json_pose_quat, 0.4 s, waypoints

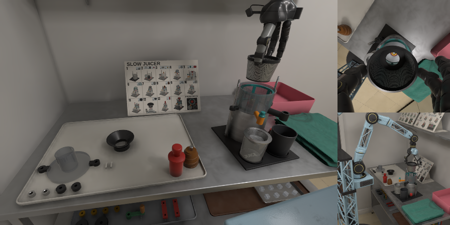R 602 -186 368, 0 1 -100, 53 -85 -1, 103, tips 0 -67 176, 30 95 177, 0 60 178, -30 95 176. Camera 83 333 500, 83 -24 -51, -28 -96 1
{"arm": {"position": [0.602, -0.186, 0.368], "rotation": [0.003, -0.961, -0.276, -0.001], "gripper": 0.103, "thumb": [0.000, -0.067, 0.176], "index": [0.030, 0.095, 0.177], "middle": [0.000, 0.060, 0.178], "ring": [-0.030, 0.095, 0.176]}}

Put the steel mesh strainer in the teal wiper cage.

{"arm": {"position": [0.598, -0.194, 0.346], "rotation": [0.001, -0.961, -0.275, 0.001], "gripper": 0.088, "thumb": [0.000, -0.058, 0.176], "index": [0.030, 0.094, 0.177], "middle": [0.000, 0.046, 0.178], "ring": [-0.030, 0.094, 0.176]}}
